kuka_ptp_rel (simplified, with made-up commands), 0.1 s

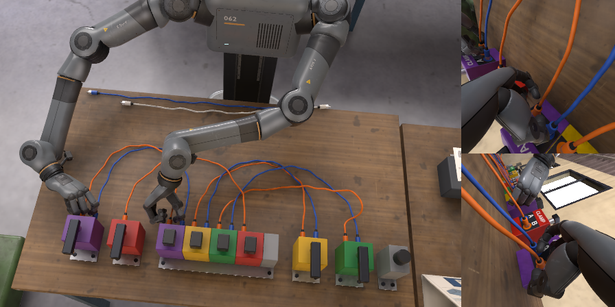R joints 34 70 -54 55 3 56 36, 671 -424 40, 70 28 -66, 20 81 55, 16, tips 17 24 108, 26 68 108, 6 44 73, -13 41 64. L joints 74 1 -69 61 34 -63 -28, 667 -181 40, 69 38 -61, -11 90 43, 16, tips 17 -23 108, 26 -69 109, 6 -44 73, -13 -41 64. Torso joints 592. Base. Camera 992 -2 1234, -43 -2 -90, -10 99 2

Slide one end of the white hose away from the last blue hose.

R: PTP_REL {A1 -0.17, A2 0.46, A3 0.18, A4 0.42, A5 0.04, A6 0.01, A7 0.16}
R: GRIP(15.4)
L: PTP_REL {A1 0.19, A2 -0.16, A3 0.08, A4 -0.01, A5 0.05, A6 -0.22, A7 0.05}
L: GRIP(15.6)
L: SET_middle({middle_x 0.0, middle_y 0.0, middle_z 1.0})
